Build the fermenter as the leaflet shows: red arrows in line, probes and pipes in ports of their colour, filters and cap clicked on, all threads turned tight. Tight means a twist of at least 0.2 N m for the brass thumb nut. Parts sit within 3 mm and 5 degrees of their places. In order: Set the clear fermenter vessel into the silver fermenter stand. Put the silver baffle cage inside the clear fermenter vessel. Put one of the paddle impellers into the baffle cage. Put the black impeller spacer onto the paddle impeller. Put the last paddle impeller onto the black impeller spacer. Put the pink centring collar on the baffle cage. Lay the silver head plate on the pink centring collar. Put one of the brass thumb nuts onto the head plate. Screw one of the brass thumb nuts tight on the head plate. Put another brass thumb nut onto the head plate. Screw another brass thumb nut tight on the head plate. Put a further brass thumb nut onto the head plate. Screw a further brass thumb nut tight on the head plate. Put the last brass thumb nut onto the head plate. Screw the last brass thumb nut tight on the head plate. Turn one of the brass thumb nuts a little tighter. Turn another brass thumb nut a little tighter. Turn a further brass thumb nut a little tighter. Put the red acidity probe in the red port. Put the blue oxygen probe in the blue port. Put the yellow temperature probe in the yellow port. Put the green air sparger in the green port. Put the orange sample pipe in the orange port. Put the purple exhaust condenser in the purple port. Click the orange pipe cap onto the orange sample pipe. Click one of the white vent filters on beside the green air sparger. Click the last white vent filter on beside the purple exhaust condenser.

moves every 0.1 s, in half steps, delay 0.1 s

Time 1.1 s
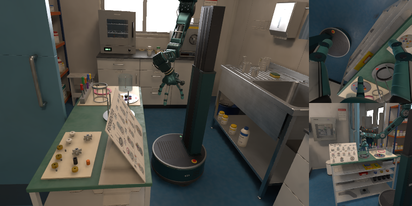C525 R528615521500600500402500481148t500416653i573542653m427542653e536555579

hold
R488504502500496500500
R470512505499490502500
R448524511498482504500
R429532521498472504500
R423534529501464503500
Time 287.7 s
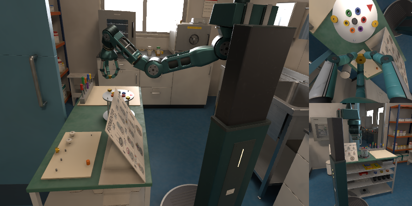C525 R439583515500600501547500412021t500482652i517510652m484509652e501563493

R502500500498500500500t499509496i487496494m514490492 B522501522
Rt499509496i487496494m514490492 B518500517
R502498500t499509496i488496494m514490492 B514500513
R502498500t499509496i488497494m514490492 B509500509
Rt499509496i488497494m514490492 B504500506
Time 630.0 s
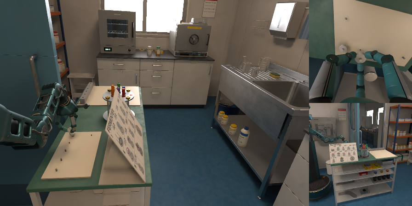C525 R404633460500600501475501403023t500480652i518510652m484509651e409589379

R559408514498512501500t500522488i473484482m525485483
R557406513498512501500t500518491i477486486m520488487
R556406511500512500500i477486486
R558406510499512498500i477486486
R558408510499510498500i477486486
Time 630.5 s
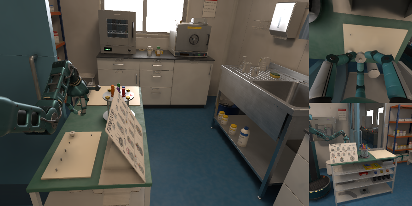C525 R418609464500600500465500406023t500480652i518510652m484509651e415579387

R558408510500510500500
R557410508500510500500
R558410508500512500500
R556418507498512501500
R548436506498510501500i478486486m520488488
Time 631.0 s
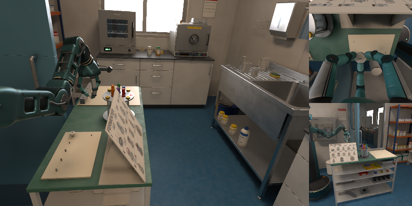C525 R432589466500600501457500410023t500480652i518510652m484509651e421568393

R539458504499506498500i478486486
R523480501i478485486
Ri478485486
R500500500500500500500i478485486
Ri478485486
Ri478485486m520488488
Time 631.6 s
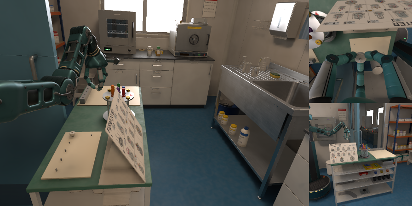C525 R438581467500600500454500411023t500480652i518510652m484509651e425560396

Ri478485486m520488488 B502500494
Ri478485486m520488488 B506500485
Ri478485486m520488488 B511500472
R504502500i478485486m520488488 B515499461
R507502500i478485486m520488488 B519499450
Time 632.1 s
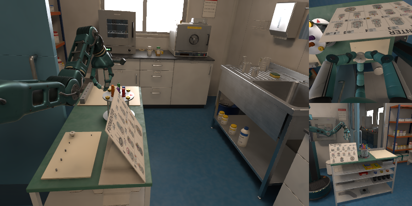C525 R449581466501600500449500414023t500480652i518510652m484509651e430560396

Ri478485486m520488488 B523499442
R503500498i478485486m520488488 B527499435
R503500498i478485486m520488488 B529498427
R503500497501502502500i478485486m520488488 B531498421
R504500499i478485486m520488488 B532498418
